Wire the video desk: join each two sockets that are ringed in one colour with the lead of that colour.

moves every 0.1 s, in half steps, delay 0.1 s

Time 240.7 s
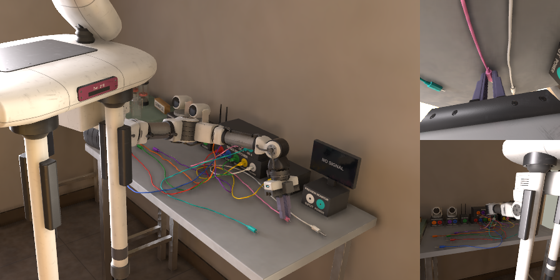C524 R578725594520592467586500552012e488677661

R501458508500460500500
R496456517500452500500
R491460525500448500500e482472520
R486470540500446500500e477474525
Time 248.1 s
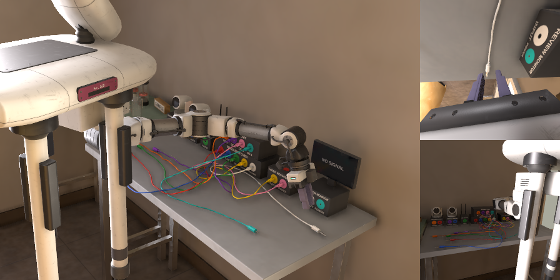C524 R595711587530592476562500578026e500667650

R521532470500536500500
R516530478500528500500
R510520485500520498500
R507514491500514498500
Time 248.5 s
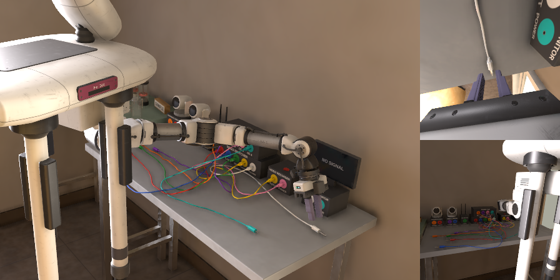C524 R600717580523592469580501560026e505670641

R504508496
hold
hold
hold
hold
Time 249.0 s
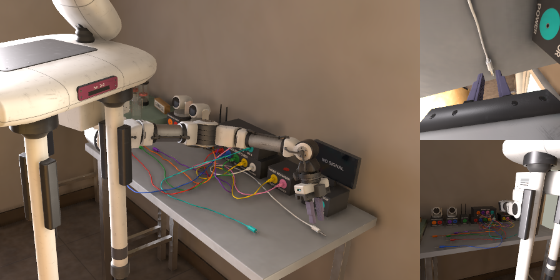C524 R600719580522592468582500557026e506671639

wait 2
R500506502
R500516504502502502500
R502528504
R502534502
R500528502
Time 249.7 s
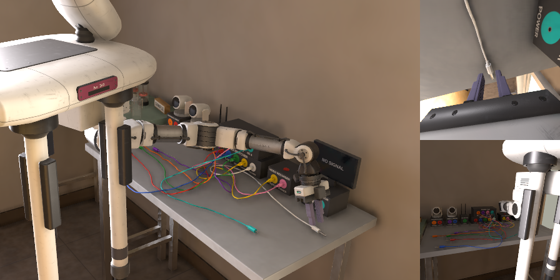C524 R600722580521593469583500556026e506673638

R500516500
hold
hold
R500500500500500500474
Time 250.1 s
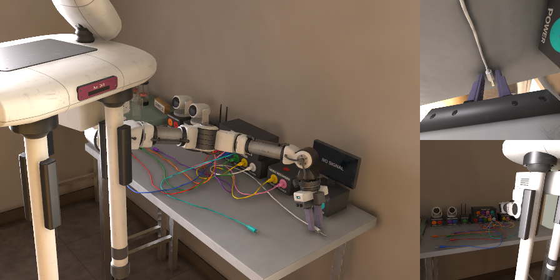C524 R601726580521593469583500556026e506675638

hold
hold
hold
hold
hold
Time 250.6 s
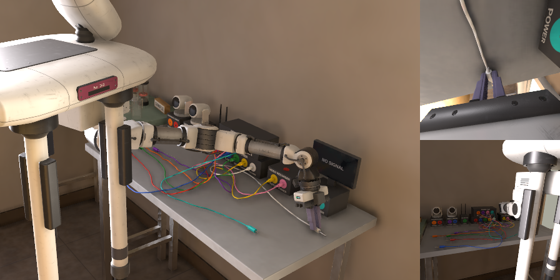C524 R600726580521593469583500556012e506675638

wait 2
R500492500500492500500
R500480502500482500500e497484510
R502468504500470500500e498476514
R500462504500462500500e496476515
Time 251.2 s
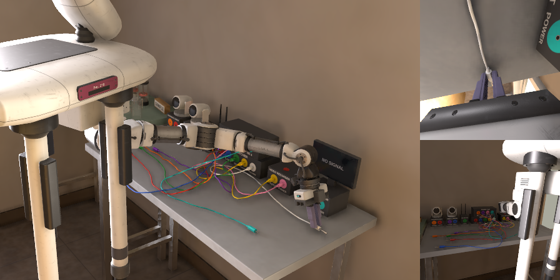C524 R601723581524593471577500563012e506674639

R495458509500456500500e492476519
R489458513500452500500e489474523
R480468522500450500500e485478530
R473474527500448500500
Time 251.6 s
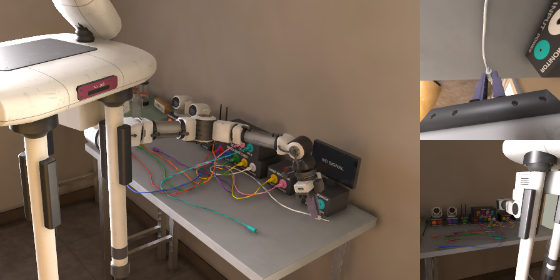C524 R599715583533592480552500586012e504668643

R463480532500448500500
R460484535500450500500
R458488539498450502500
R458490539498448502500e479486527
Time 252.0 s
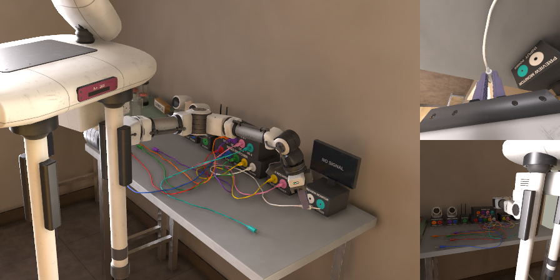C524 R591710590538592494516500599012e500665651

R464494538500448500500e484486520
R472500535500448500500e491492511
R483512532500448502500e500502502
R497518530500450500500e507504493
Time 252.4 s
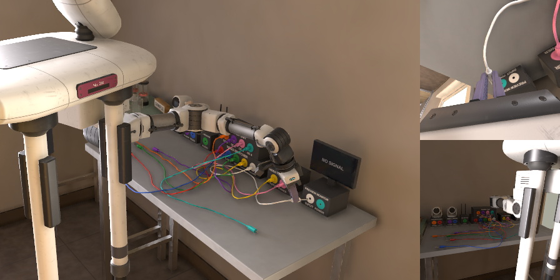C524 R584710598537592508477501597012e496663655

R509528527500452500500e512510485
R519530526500456500500
R523532524500464500500
R525528525500472500500
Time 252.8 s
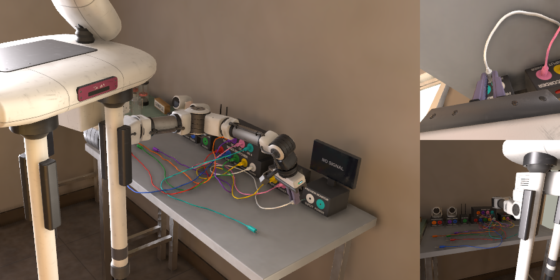C524 R587716604532593520445501584012e498665652

R523516522500482500500
R518506516500492500500
R513500509
R507500505
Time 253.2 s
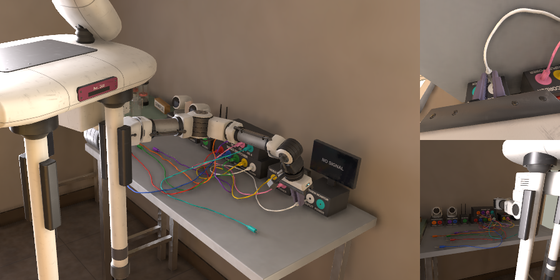C524 R591719608529593523436501577012e501667649

hold
hold
hold
R500500500500498500500
hold
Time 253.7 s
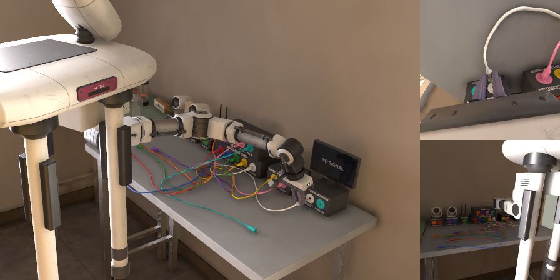C524 R591719609529593523436501577012e501667649

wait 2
R502500500
R504500504
R507500505
R509500507
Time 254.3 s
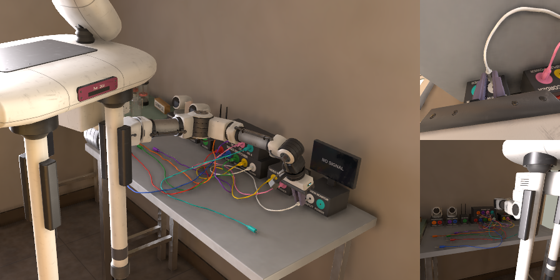C524 R592719609529593524436501577012e501667649

R509500507
R509500507
R509500507
R509500507
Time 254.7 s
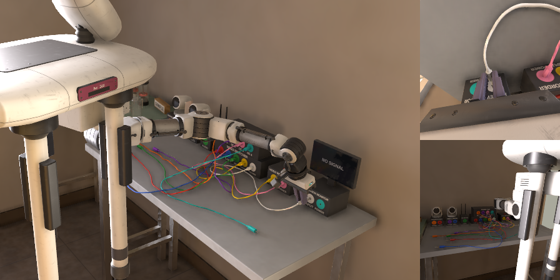C524 R594719611529593523436501577012e501667648

R509500507e502492500
R509500507e502492498
R509500509
R511500511
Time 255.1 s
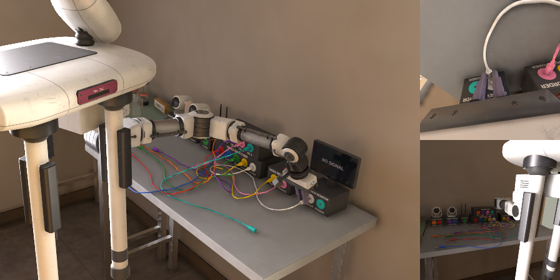C524 R595719612529593523436501577012e502667647

R513500511
R513500513
R513500513
R516500514
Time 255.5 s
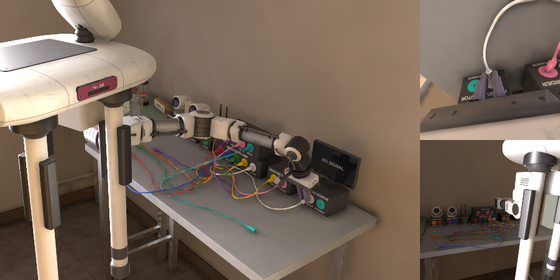C524 R597719613528593523436500577012e502666646

R518500516
R522500520
R525500521503500494500
R522500520
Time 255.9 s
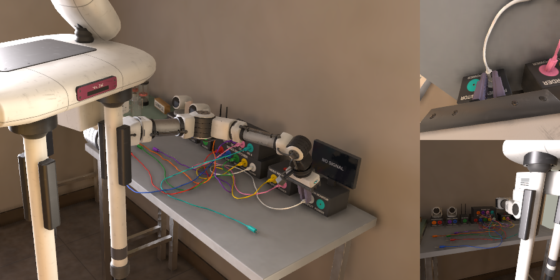C524 R598719614527594522436500577012e503666646

R516500514
R509500509
R505500506
R500500502
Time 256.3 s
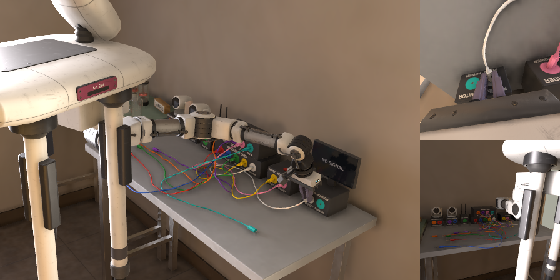C524 R599719615528593523436500577012e503666645

R498500500
hold
hold
R498498500500500500514
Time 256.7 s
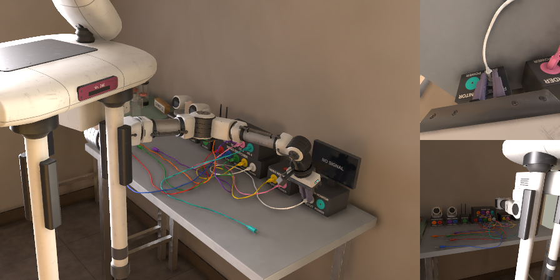C524 R599719615530593523436501577012e503667646

hold
hold
hold
hold
R500500500
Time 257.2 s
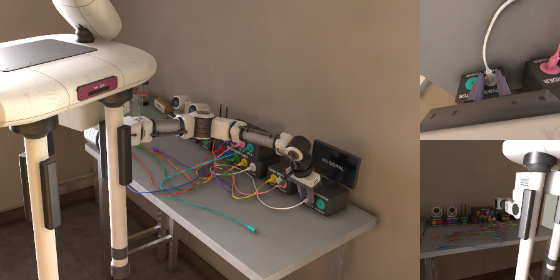C524 R599719615530593523436501577026e502667646

hold
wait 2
R494484497
R485466492500504500500
R470452483500514500500e485474524
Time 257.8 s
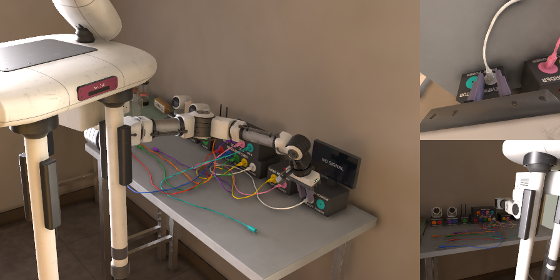C524 R598716614530593523436501577026e502666647

R455450477500526500500e476472537
R443460472500538500500e467482546
R436476469500548500500e461496547
R438482465500552500500
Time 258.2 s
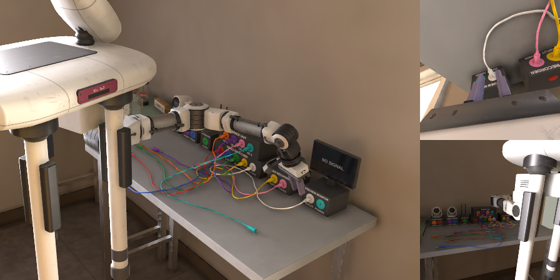C524 R588707609535592516455501589026e497662654

R439492458500552502500
R442504452500550502500
R444504450500550500500e474508523
R442506448500552500500e476506521
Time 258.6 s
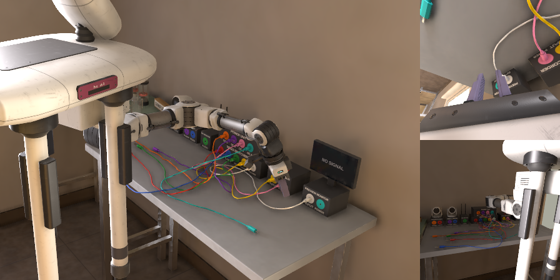C524 R575706599538592503492500600026e490663662

R442506448500552502500e480508518
R444508450500550502500e483514514
R444508450500550500500e485514512
R444514450498550500500e487516509
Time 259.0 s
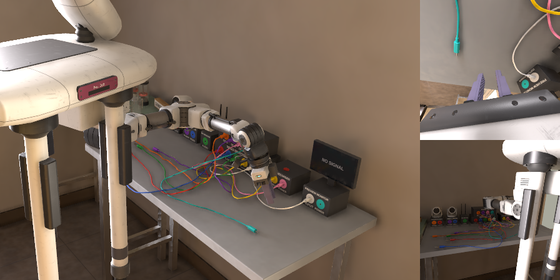C524 R562707588537592489530500595026e485665666

R449524453498550502500e489520507
R455528461500548502500
R462532468500542500500
R469532475500534500500
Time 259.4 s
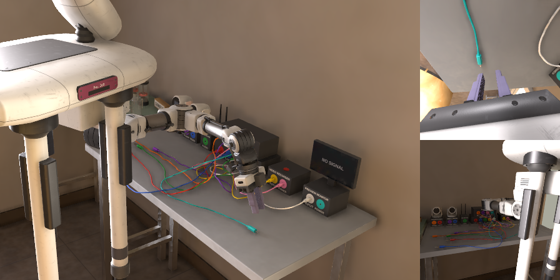C524 R552712579530592476562500578026e483668667

R478528482500526500500
R487522487500520500500
R491514491500512500500
R496506496500506500500
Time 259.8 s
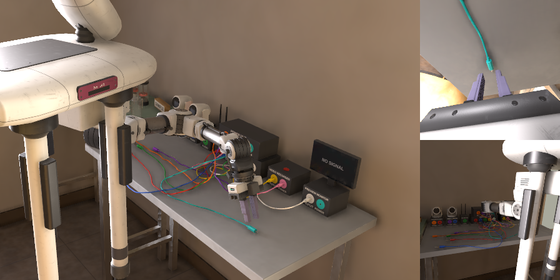C524 R548718575525592471575500566026e482673667

hold
hold
R500500500
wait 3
R502508502500496502500
R504516504500494502500
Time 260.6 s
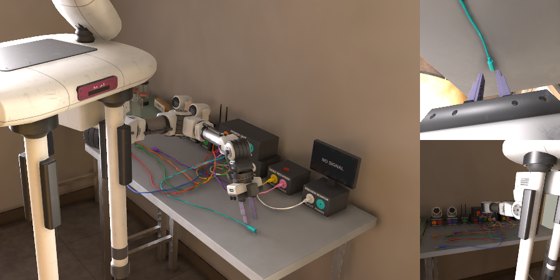C524 R547719575525592471576500565026e482673667

R507528505500494500500
R507534505500494500500
R502528502e498510500
R500518500e498502500
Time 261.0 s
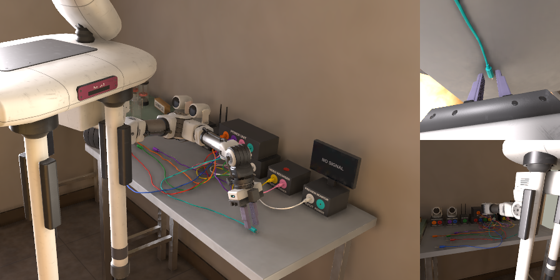C524 R548725576525593472573500568026e481676667

R500508500
hold
hold
R500500500500500500474
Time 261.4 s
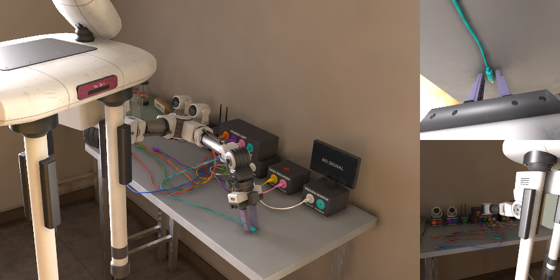C524 R548726576526593472573500568026e481677667

hold
hold
hold
hold
hold
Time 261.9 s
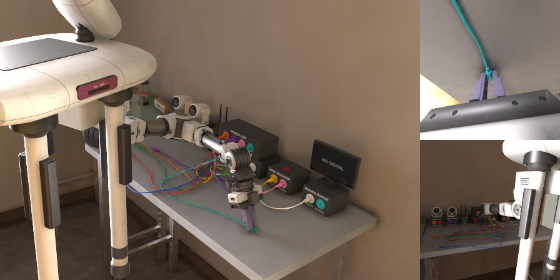C524 R548726576526593472573500568012e481677667

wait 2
R500486502500492500500
R502470502500480500500
R511458505500470500500
R519452508500462500500
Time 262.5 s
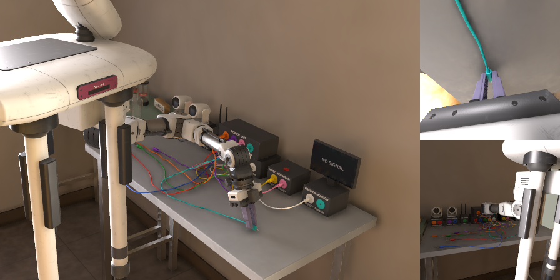C524 R549723576527593474568500573012e481676667

R536454514500454500500e523470489
R553460520500450500500e528468483
R567472525500448500500e532476476
R578482528500448498500e535482470
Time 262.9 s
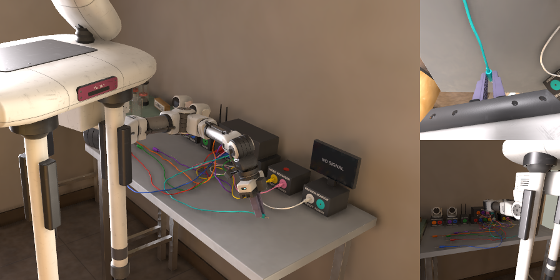C524 R556714579534593484541501591012e486670664

R582490531500448498500e536486466
R584488533500446500500e540484461
R584488531502446500500e542484457
R582490529502448498500e541486453
